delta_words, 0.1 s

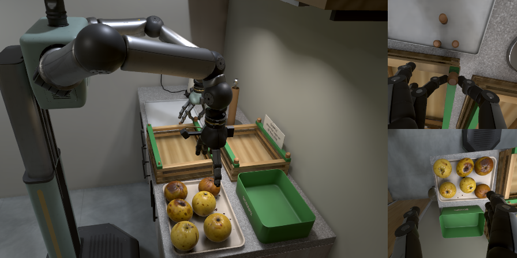R 79 561 704, 0 100 0, -21 0 98, 126, tips 0 -75 145, 23 74 147, 0 74 147, -23 74 147. L 46 743 1314, -6 100 -3, 95 7 31, 15, tips 0 18 144, 23 -78 145, 0 -14 146, -23 -78 145. Base. Camera 863, 3 53 85, 100 -5 0

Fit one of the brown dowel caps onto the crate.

R right 0 L down 6 close 14t500477488i500500500m500537477r500500499
